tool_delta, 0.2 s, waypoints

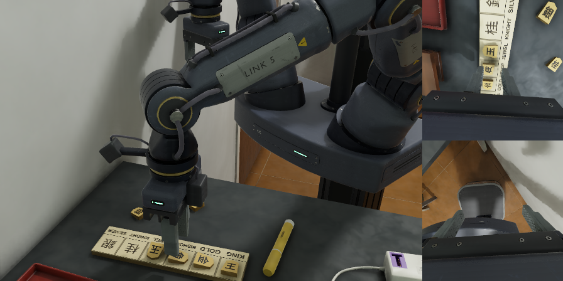R -13 318 896, 0 100 0, -61 0 79, 110. L -54 427 474, 0 100 0, 28 0 96, 33. Camera 469, 0 48 88, 100 1 0

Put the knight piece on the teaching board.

R500500500500500500500 L504538495500500517506
